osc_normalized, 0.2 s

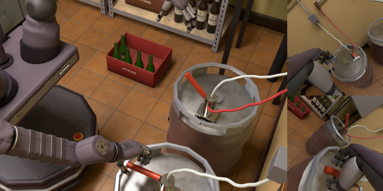R 623 -96 579, 25 0 -97, 25 96 7, 46, tips 15 11 139, 21 73 140, 4 73 141, -12 74 136, -27 77 121. L 525 411 814, 0 0 -100, -100 0 0, 114, tips 15 24 137, 21 -109 141, 4 -109 140, -13 -110 136, -28 -111 118. Camera 919 -581 1636, -30 57 -77, 88 47 0

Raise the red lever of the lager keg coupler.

[0.001, 0.004, -0.026, 0.000, 0.000, 0.000, 0.19, 0.000, 0.000, 0.000, 0.000, 0.000, 0.000, 0.000, 0.000, 0.000, 0.000, 0.000, 0.000, 0.000, 0.000, 0.000, 0.000, 0.000, 0.000, 0.000, 0.000, 0.000, -1.00, 0.000, 0.000, 0.000, 0.000, 0.000, 0.000, 0.000, 0.000, 0.000, 0.000, 0.000, 0.000, 0.000, 0.000, 0.000]
